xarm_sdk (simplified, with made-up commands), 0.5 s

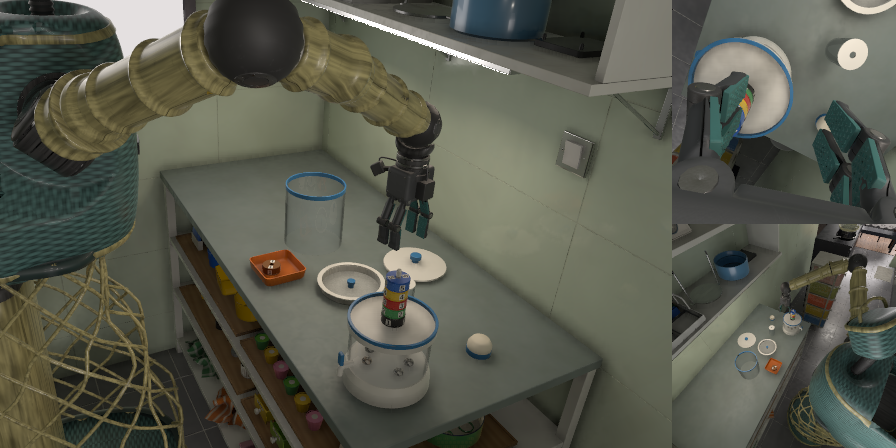R 684 -371 307, 0 -1 -100, 92 40 -1, 73. Base. Camera 162 -1319 884, 32 82 -47, 94 -33 7
arm.set_servo_cartesian([683.9, -370.8, 306.6, -179.6, 0.3, 113.4])
arm.set_gripper_position(551)
base.move(0.0, 0.0, 0.0)

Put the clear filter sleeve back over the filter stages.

arm.set_servo_cartesian([729.1, -308.4, 221.3, -179.8, 0.2, 113.4])
